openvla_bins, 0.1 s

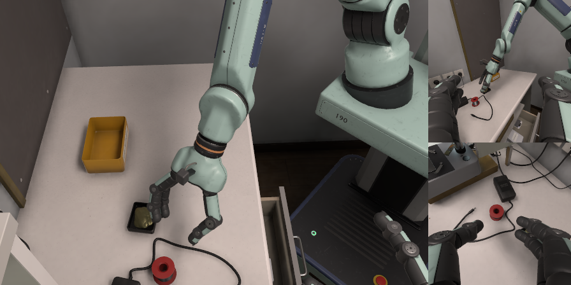R -75 168 841, -35 86 37, -80 -48 35, 66, tips 0 -45 177, 15 44 178, -15 44 178. L 214 177 627, -65 -54 53, 76 -48 44, 152, tips 0 92 177, 15 -91 178, -15 -91 178. Camera 883, 0 -63 -78

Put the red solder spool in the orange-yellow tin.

125 137 124 130 126 135 111 128 128 128 128 128 128 128 128 128 128 128 128 128 128 128 255 128 128 128 128 128 128 128 128 128
